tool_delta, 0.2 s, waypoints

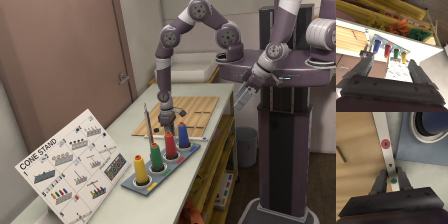R -91 775 1398, 0 100 0, -32 0 -95, 32. L 203 500 1111, -58 80 14, -23 -1 -97, 94. Base. Camera 795, -6 42 91, 99 13 0

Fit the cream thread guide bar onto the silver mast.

R500500500500500500478 L500500500 B500500500
